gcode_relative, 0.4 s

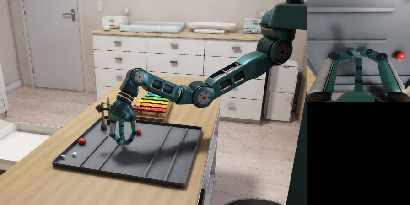R 491 458 820, 0 0 -100, -26 -97 0, 11, tips 0 -14 152, 11 7 152, -12 7 152. Base. Camera -135 1293 1366, 48 -80 -35, -86 -51 0

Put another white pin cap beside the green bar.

G91 G1 X31.1 Y-88.2 Z40.2 A0.0 B0.0 C-1.3 S0.0
